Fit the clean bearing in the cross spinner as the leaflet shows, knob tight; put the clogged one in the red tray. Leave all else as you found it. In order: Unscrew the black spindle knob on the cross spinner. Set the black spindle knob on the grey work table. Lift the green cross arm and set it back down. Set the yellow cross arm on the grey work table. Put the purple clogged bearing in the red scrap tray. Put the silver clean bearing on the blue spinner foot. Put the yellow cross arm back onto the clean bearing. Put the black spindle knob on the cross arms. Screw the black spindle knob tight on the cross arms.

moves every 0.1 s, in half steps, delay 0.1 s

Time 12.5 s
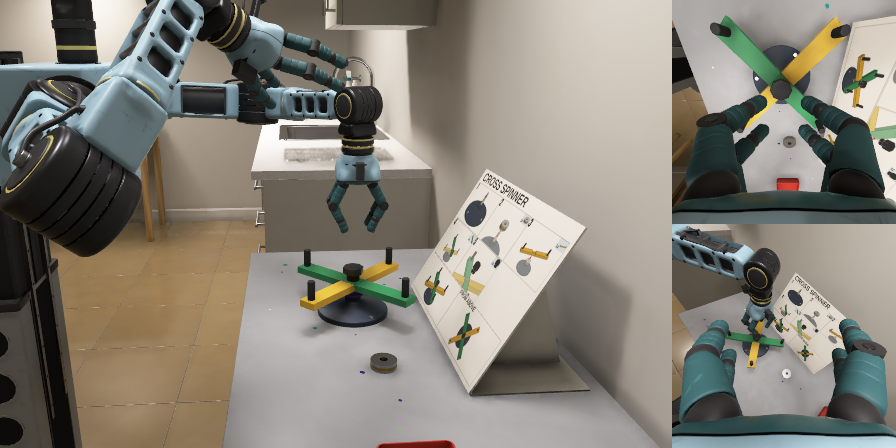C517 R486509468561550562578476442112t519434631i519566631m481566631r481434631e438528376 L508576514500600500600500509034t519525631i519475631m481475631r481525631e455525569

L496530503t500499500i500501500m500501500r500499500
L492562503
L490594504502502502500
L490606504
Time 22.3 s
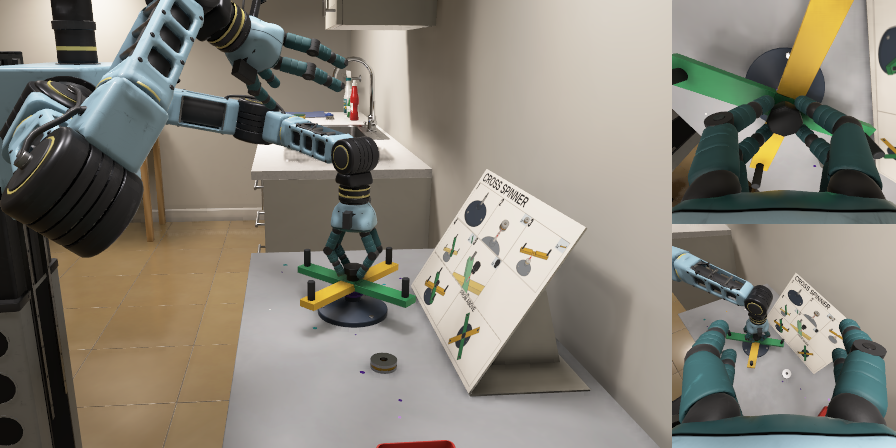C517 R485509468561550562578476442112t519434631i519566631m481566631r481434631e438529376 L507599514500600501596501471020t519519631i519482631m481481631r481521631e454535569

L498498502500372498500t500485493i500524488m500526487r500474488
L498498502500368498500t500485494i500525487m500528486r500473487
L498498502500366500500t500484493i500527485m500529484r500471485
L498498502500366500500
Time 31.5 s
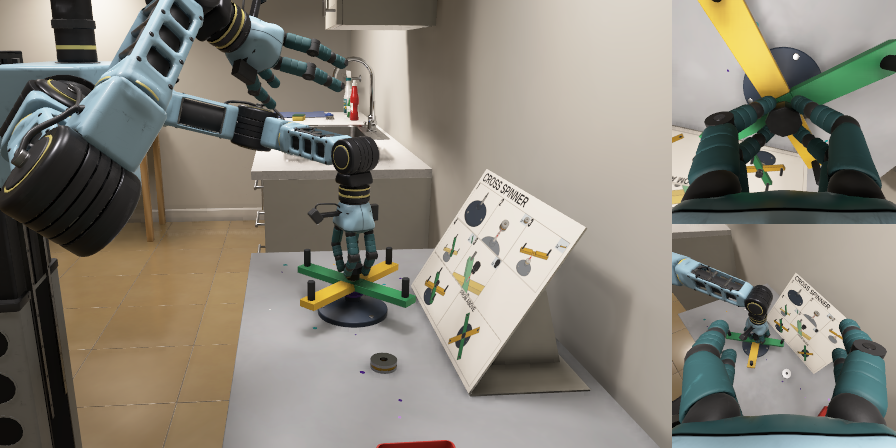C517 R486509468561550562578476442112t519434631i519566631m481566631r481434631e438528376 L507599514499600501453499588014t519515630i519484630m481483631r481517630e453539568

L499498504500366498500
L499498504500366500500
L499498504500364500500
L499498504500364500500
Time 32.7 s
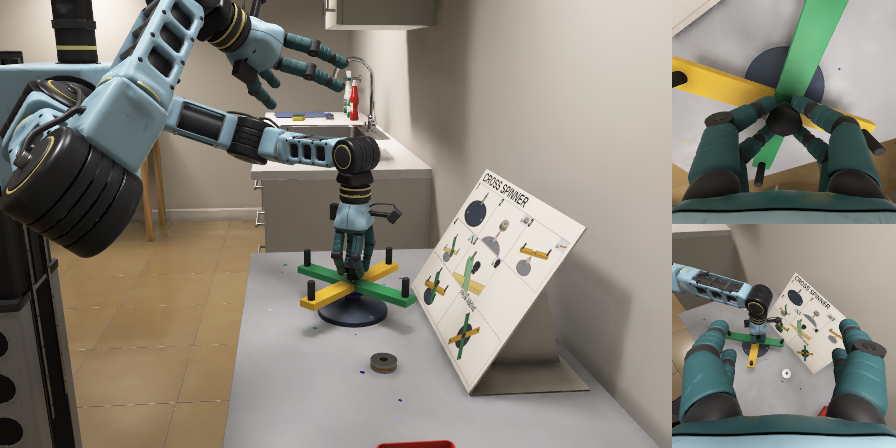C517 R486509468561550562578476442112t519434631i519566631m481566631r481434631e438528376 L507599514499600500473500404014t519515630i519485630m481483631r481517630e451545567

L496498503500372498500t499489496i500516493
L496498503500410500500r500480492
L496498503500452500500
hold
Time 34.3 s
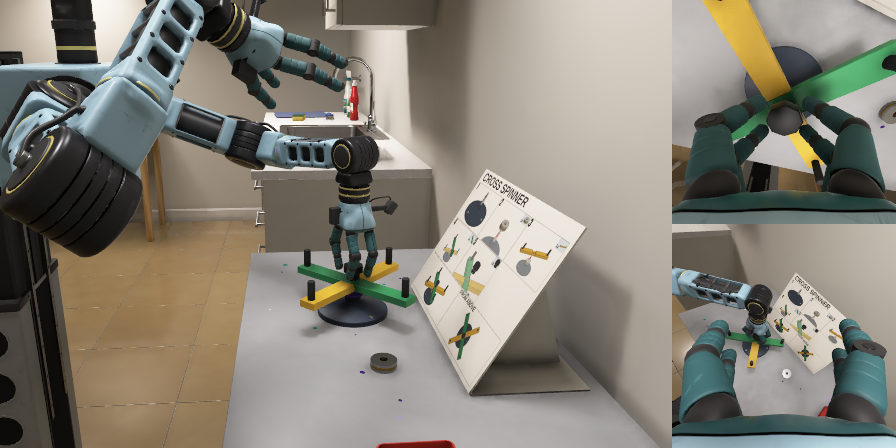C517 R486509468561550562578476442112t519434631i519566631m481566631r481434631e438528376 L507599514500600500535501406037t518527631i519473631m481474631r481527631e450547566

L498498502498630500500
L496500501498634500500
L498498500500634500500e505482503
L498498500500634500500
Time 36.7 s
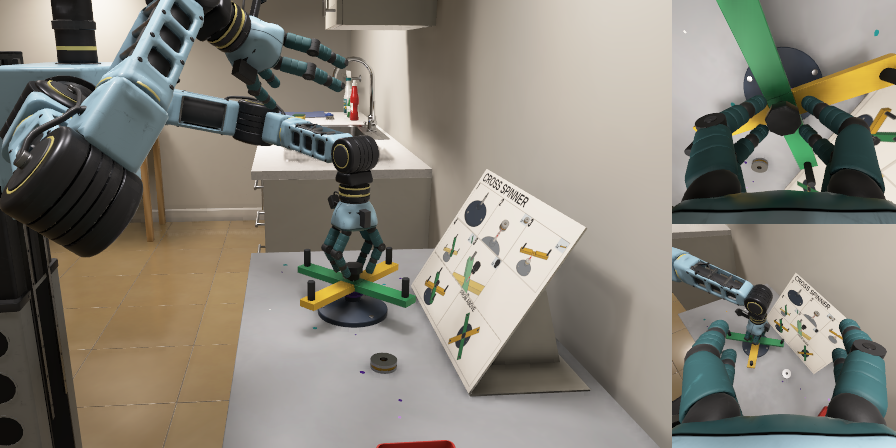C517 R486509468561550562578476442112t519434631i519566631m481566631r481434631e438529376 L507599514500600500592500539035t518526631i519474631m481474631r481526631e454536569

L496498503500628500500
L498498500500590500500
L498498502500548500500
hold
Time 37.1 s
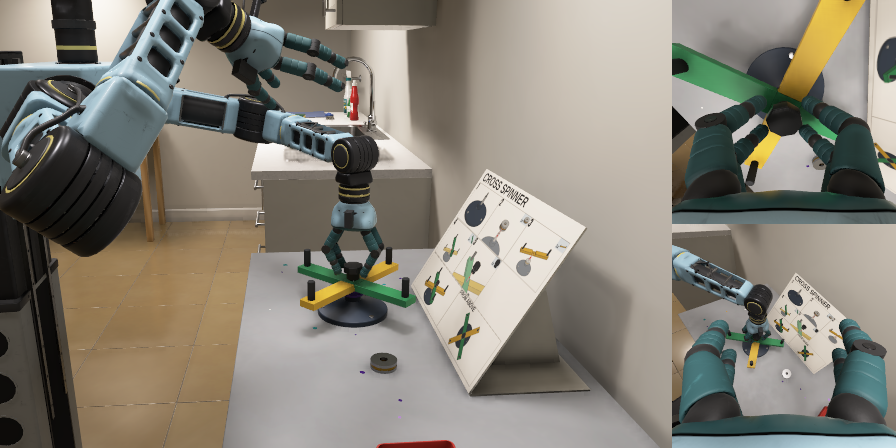C517 R486509468561550562578476442112t519434631i519566631m481566631r481434631e438528376 L507599514500600500595500469035t518526631i519474631m481474631r481526631e454534569

hold
hold
hold
Lt500495500i500505500m500510500r500495500
hold
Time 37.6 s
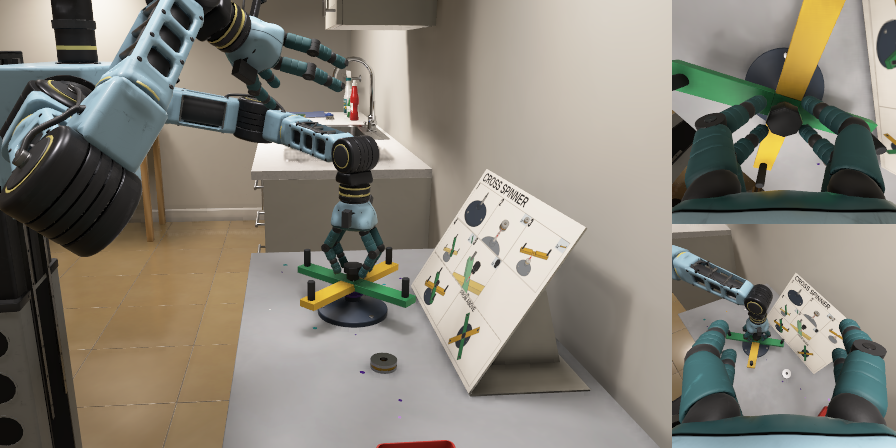C517 R486509468561550562578476442112t519434631i519566631m481566631r481434631e438528376 L507599514500600500592500462035t518526631i519474631m481474631r481526631e454534569

Lt500495500m500504500r500495500
Lt500495500i500505500m500501500r500495500
Lt500495500i500505500m500499500r500495500
L498498500500492500500r500499500
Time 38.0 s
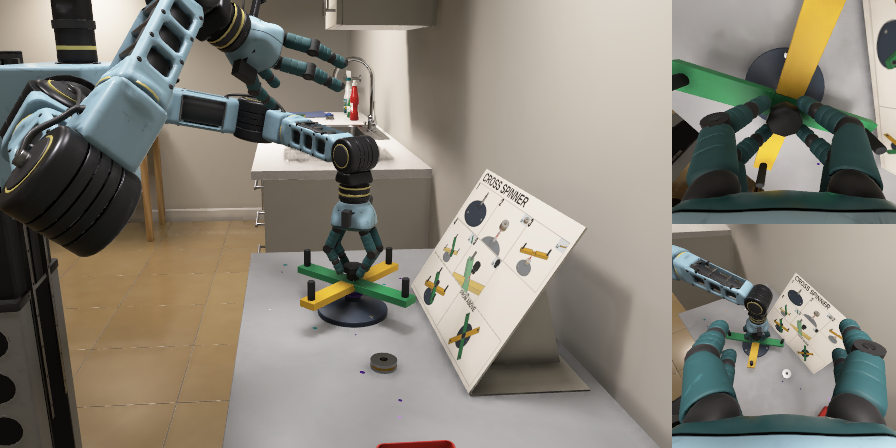C517 R485509468561550562578476442112t519434631i519566631m481566631r481434631e438528376 L507599514500600500593500462025t518520631i519479631m481480631r481521631e454534569

L496498501500454500500t500494498i500509497m500511497r500489496
L496500501500412500500t500488494i500518492m500522491r500480491
L496500501500382500500t500487494i500520491m500524490r500478490
L498498500500370498500e500502498
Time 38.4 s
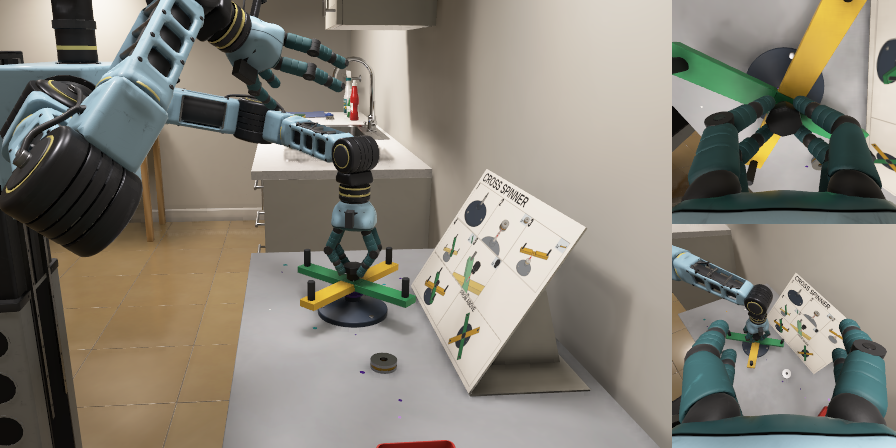C517 R486509468561550562578476442112t519434631i519566631m481566631r481434631e438528376 L507599514500600500599500483016t519516630i519484630m481482631r481518631e454535569

L498498502500368498500t500487495i500520491m500524490r500477490
L498498502500366500500t500485493i500523488m500527487r500474487
L498498502500366500500
L498498502500366500500t499486494i500523489m500526488r500475488
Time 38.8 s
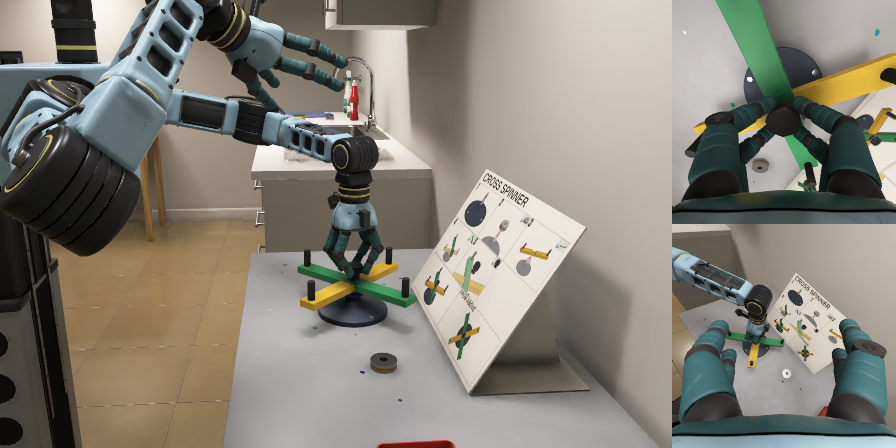C517 R485509468561550562578476442112t519434631i519566631m481566631r481434631e438528376 L507599514500600500583500556014t519515630i519485630m481483630r481517630e453536569

L498496502502366500500i500522489e499504496
L498496502500366500500
L498496502500366500500
L498498502500366498500
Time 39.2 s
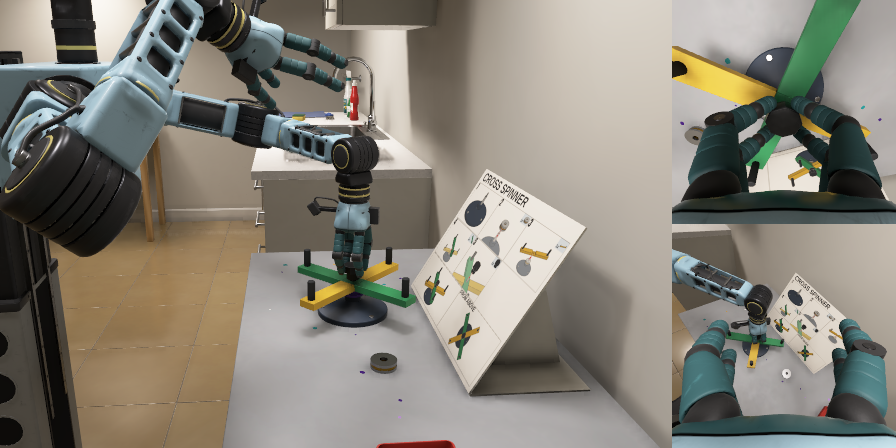C517 R486509468561550562578476442112t519434631i519566631m481566631r481434631e438528376 L507599514500600500518500598014t519515629i519485630m481483630r481517630e453537569

L498496502502366500500e499508494
L499496504502366500500
L499498504500366500500
L499498504500366498500e500506498
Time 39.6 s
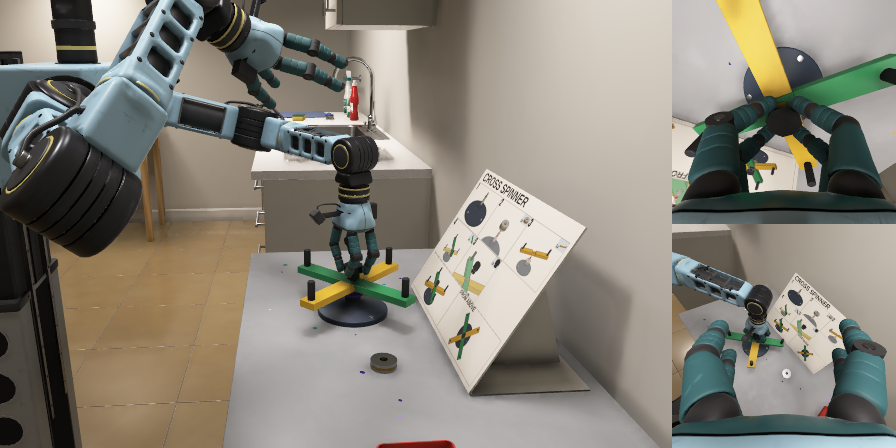C517 R486509468561550562578476442112t519434631i519566631m481566631r481434631e438528376 L507599514500600501443499582014t519515629i519485630m481483630r481517630e453539568

L499498504500366498500
L499496504500366500500
L499496504500366500500
L499498504500366500500
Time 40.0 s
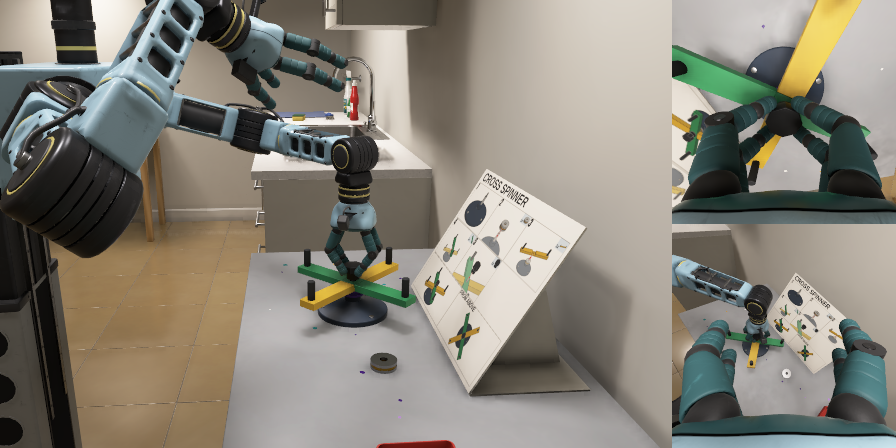C517 R485509468561550562578476442112t519434631i519566631m481566631r481434631e438529376 L507599514500600500404500528014t519515629i519485630m481483630r481517630e452541568

L497498505500364500500e497508496
L497498505500364500500
L497498505500366498500
L497498505502366498500
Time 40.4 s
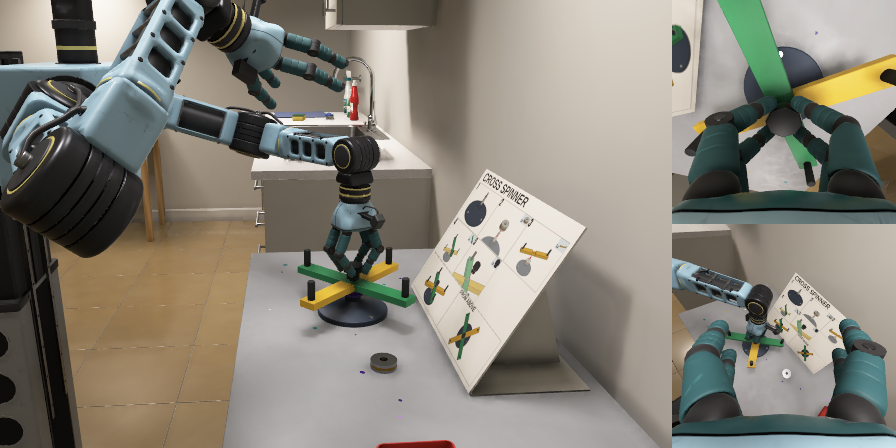C517 R486509468561550562578476442112t519434631i519566631m481566631r481434631e438528376 L507599514499600500413500451014t519515629i519485630m481483630r481517630e452543568

L497498505500366500500
L496498503500366500500e497512492
L496498503500366500500t499487495m501526487
L494498503502372500500
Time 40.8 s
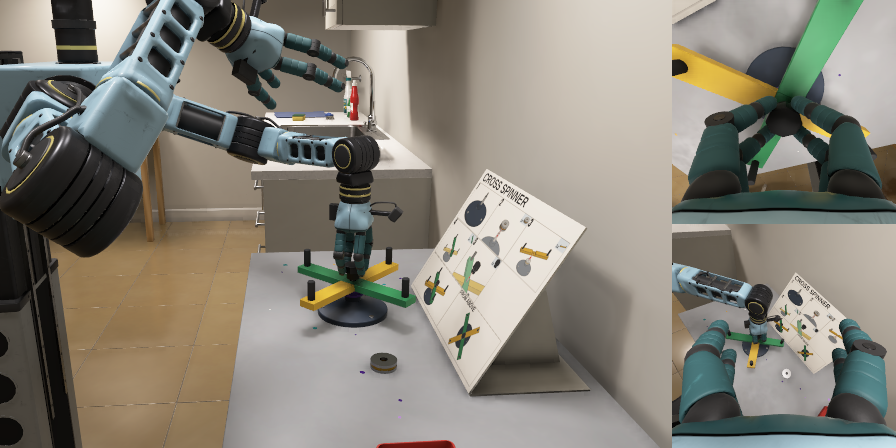C517 R486509468561550562578476442112t519434631i519566631m481566631r481434631e438528376 L507599514500600500473500404014t519515629i519485629m481483630r481517630e451546567

L494498503502410500500
L496498503500452500500
hold
Li501521490m501525487
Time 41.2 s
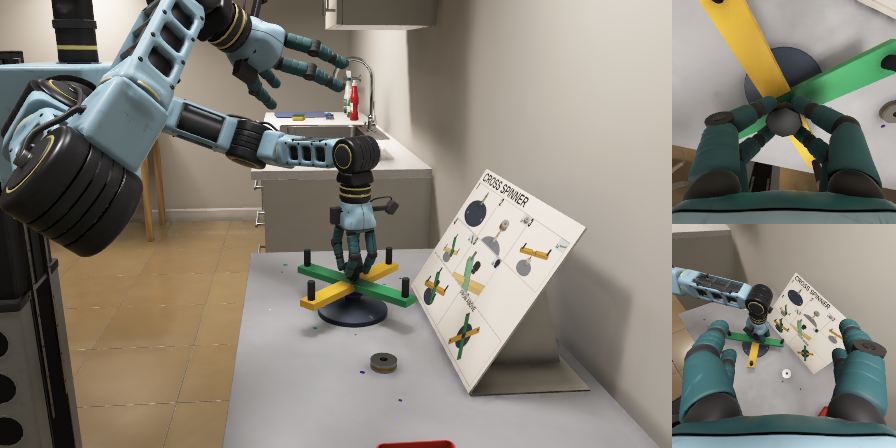C517 R486509468561550562578476442112t519434631i519566631m481566631r481434631e438528376 L507598514499600500540501408014t519515630i519485629m481483630r481517630e450547566

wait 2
Lt500494498i500511496m500513495r500487496
Lt500501500i500501500m500500501r500499500
Lt500502500i500498500m500498500r500502500
L496498501t500504500i500496500m500496500r500504500
Lt500507500i500493500m500494499r500506499
L496498501500508498500t499508501i500491501m500492500r500507500
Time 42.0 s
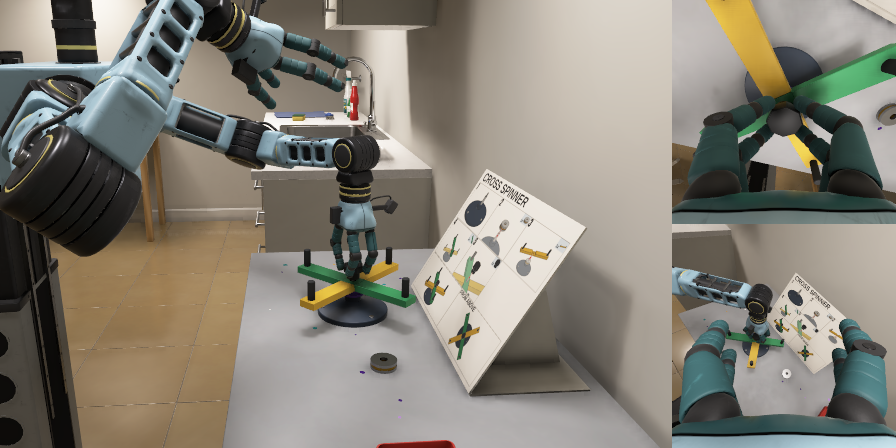C517 R486509468561550562578476442112t519434631i519566631m481566631r481434631e438528376 L507598514499600500541500409019t519518630i519483630m481481631r481520631e450547566

L496498501500546500500t499507501m500495500r500504500
L498498502500588500500t500503501i500496501
L498498502500618500500e507480505
L498498502500630500500
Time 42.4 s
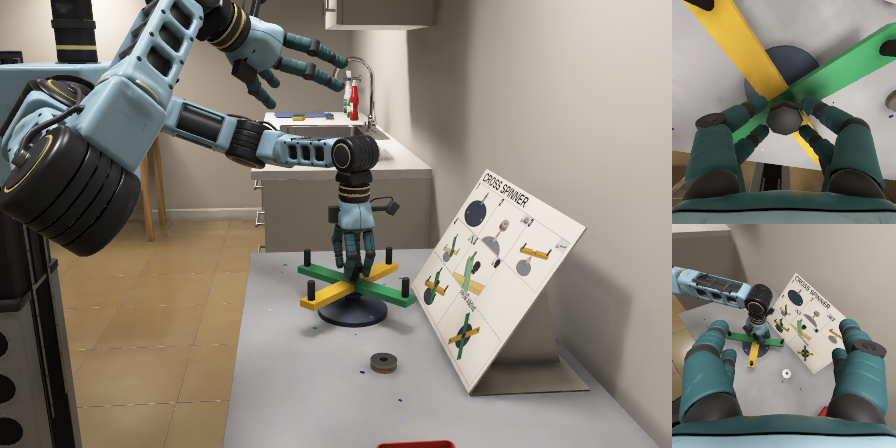C517 R485509468561550562578476442112t519434631i519566631m481566631r481434631e438528376 L507598514499600500520500402035t518526631i519475631m481475630r481526631e451547566

L498500502500634500500m500500501
L498498502498636500500
L498498502498636500500
L496498501498634500500e505484505
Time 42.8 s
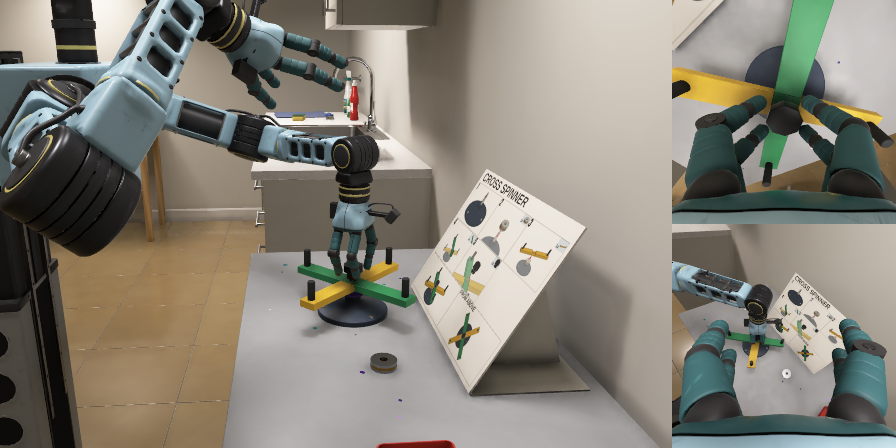C517 R486509468561550562578476442112t519434631i519566631m481566631r481434631e438528376 L507598514500600501446501416035t519526631i519474631m481474631r481526631e451544567

L496498501500634500500
L498498502500634500500
L498498502500636502500
L498498502500636502500
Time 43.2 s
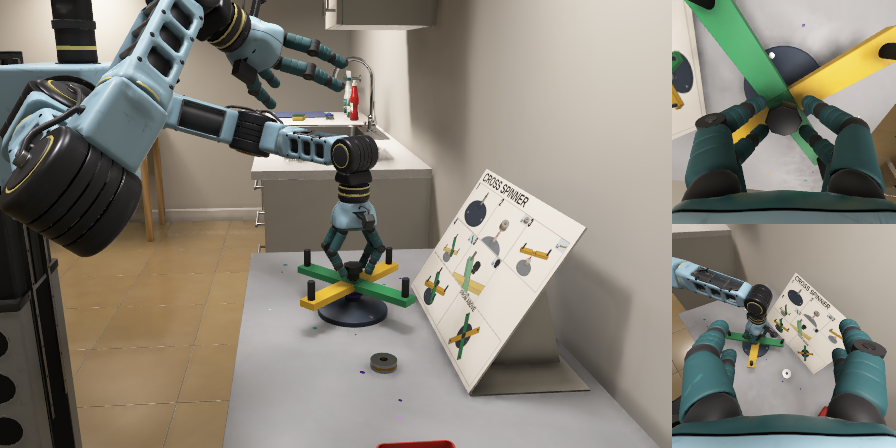C517 R486509468561550562578476442112t519434631i519566631m481566631r481434631e438528376 L507598514500600500402500480035t519526631i519474631m481474631r481526631e452542568

L498500500500636500500e504482501
L498500502500634500500
L498498502500634500500
L496498503500634502500
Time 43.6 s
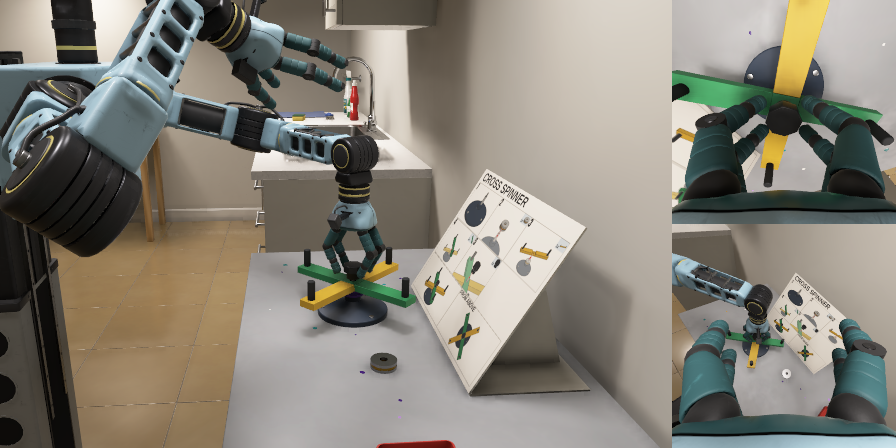C517 R486509468561550562578476442112t519434631i519566631m481566631r481434631e438528376 L507598514500600501417500556035t519526631i519474631m481474631r481526631e453539569

L498498500500636502500
L498498500500636502500
L498498500500636500500
L496500503500634500500e502488502
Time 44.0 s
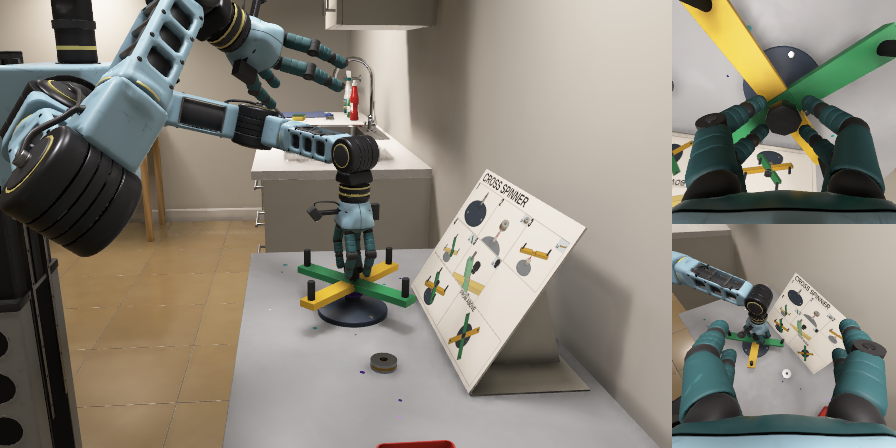C517 R486509468561550562578476442112t519434631i519566631m481566631r481434631e438528376 L507598514500600501472499596035t519526631i519474631m481474631r481526631e453538568

L496500503500634500500
L498498502500636502500
L498498500500636502500
L498498500500628500500
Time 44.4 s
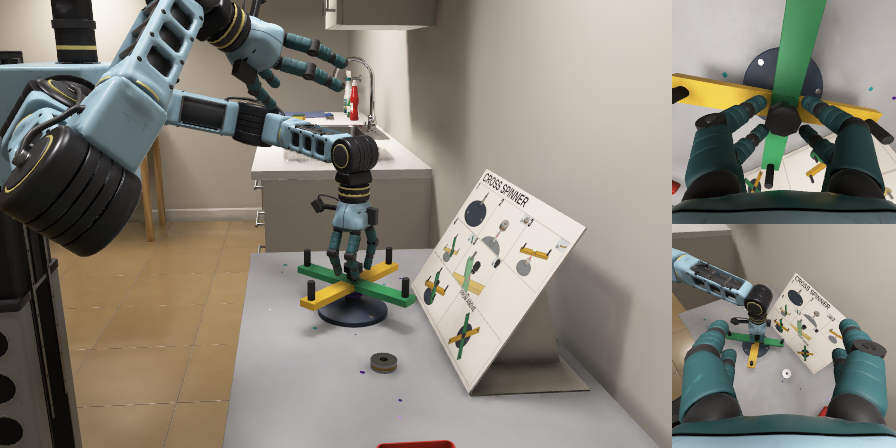C517 R485509468561550562578476442112t519434631i519566631m481566631r481434631e438528376 L507598514500600501558500582035t519526631i519474631m481474631r481526631e453536569

L498498502498590500500
L498498502500548500500
hold
hold
